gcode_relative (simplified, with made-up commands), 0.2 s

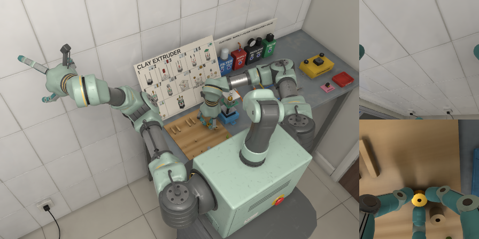R 455 -219 28, 0 0 -100, -66 -75 0, 19, tips 0 -17 147, 15 9 147, -16 9 147. L 572 356 542, 91 24 -35, 25 -97 -2, 142, tips 0 82 147, 71 -41 147, -71 -41 147. Base. Camera -254 419 1236, 52 -35 -78, -54 -84 1

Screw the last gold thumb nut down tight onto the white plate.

T1 G91 G1 X0.0 Y0.0 Z0.0 A0.0 B0.0 C0.0 S3.4
T1 M100 (thumb) 0.0 -1.5 -0.9
T1 M100 (index) 0.1 0.8 -0.9
T1 M100 (middle) -1.2 0.7 -1.1
